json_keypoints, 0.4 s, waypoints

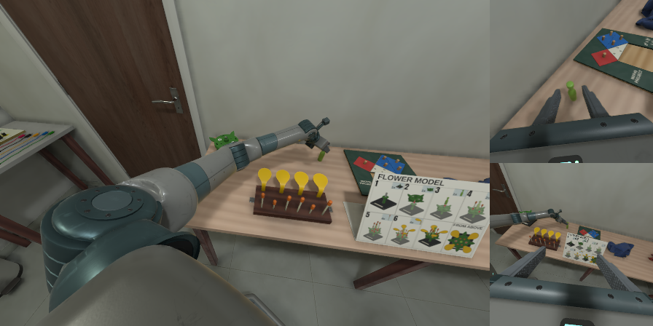R 352 -361 1479, 63 46 -62, 60 -80 2, 128. L 927 166 953, 70 -24 -68, -32 -95 0, 54. Base. Head 39 44. Camera 119 49 1514, 55 46 -70, 63 -77 0
{"right": {"points": [276.8, -416.1, 1553.5, 307.8, -301.7, 1477.1, 397.2, -419.7, 1480.3]}, "left": {"points": [843.3, 194.2, 1034.5, 914.9, 130.8, 953.1, 939.1, 201.1, 953.4]}, "base": [0.0, 0.0, 0.000], "head": [0.686, 0.769]}

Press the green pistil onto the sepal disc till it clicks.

{"right": {"points": [276.1, -415.2, 1553.8, 307.2, -300.9, 1477.3, 396.6, -418.8, 1480.8]}, "left": {"points": [844.9, 194.4, 1031.6, 916.8, 131.0, 950.4, 940.7, 201.4, 950.7]}}
